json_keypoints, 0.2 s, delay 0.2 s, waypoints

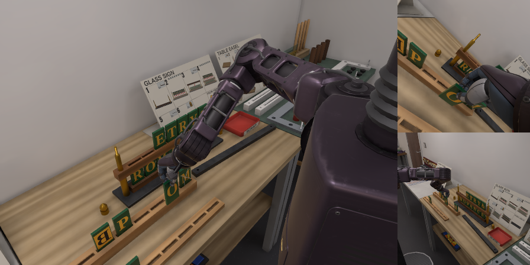R 444 -223 154, -1 0 -100, 94 -34 -1, 4, tips 13 32 104, 20 48 105, 5 49 105, -8 34 49, -18 33 44. Base. Camera 142 265 729, 32 -75 -58, -92 -38 -1
{"arm": {"points": [445.2, -223.5, 273.8, 432.7, -219.3, 153.9, 455.0, -227.4, 153.6], "thumb": [12.8, 32.2, 104.5], "index": [20.5, 48.3, 105.1], "middle": [5.3, 48.6, 105.0], "ring": [-8.1, 33.7, 48.8], "little": [-17.6, 33.0, 43.7]}, "base": [0.0, 0.0, 0.000]}

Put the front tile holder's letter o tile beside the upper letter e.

{"arm": {"points": [487.8, -253.9, 301.9, 478.2, -249.9, 182.0, 497.0, -256.8, 181.9], "thumb": [13.8, 43.2, 100.6], "index": [19.2, 43.4, 103.2], "middle": [4.6, 42.9, 102.3], "ring": [-8.2, 33.8, 48.7], "little": [-17.6, 34.0, 43.0]}, "base": [-0.1, 0.4, 0.001]}
